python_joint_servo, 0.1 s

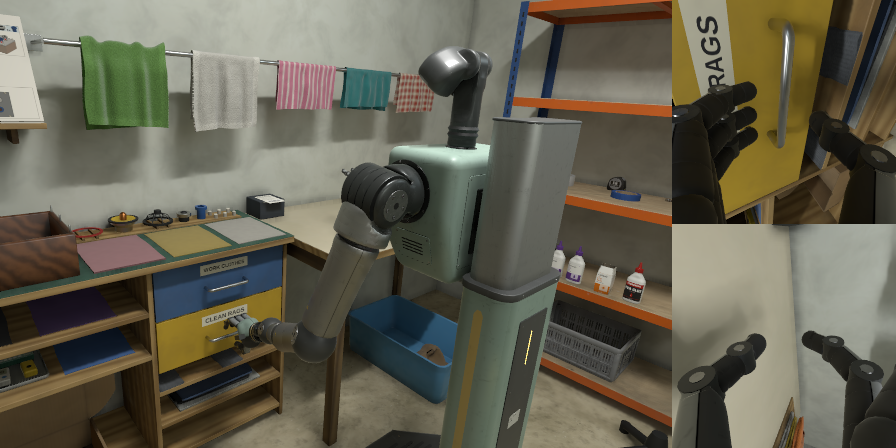R joints 15 14 4 116 -21 -60 28, 699 -284 889, 93 -1 -36, 36 -1 93, 31, tips 0 -25 145, 23 102 129, 0 24 147, -23 103 129. L joints 9 15 -31 67 17 -13 27, 663 229 489, 88 2 -47, -47 0 -88, 46, tips 0 32 145, 23 -32 147, 0 -32 146, -23 -31 147. Torso joints 573. Base. Camera -523 860 1286, 72 -63 -29, -65 -76 6
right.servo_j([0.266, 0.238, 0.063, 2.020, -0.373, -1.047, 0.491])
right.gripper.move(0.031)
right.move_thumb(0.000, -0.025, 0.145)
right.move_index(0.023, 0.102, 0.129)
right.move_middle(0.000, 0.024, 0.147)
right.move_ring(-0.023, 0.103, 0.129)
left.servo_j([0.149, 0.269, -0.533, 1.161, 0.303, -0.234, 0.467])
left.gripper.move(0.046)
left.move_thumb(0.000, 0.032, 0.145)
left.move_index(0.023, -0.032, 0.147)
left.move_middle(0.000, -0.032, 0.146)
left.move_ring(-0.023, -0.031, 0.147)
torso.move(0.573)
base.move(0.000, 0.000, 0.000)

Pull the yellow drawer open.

right.move_thumb(0.000, -0.026, 0.145)
left.servo_j([0.165, 0.258, -0.535, 1.122, 0.308, -0.202, 0.468])
left.gripper.move(0.043)
left.move_thumb(0.000, 0.031, 0.145)
left.move_index(0.023, -0.030, 0.147)
left.move_middle(0.000, -0.031, 0.146)
left.move_ring(-0.023, -0.029, 0.147)
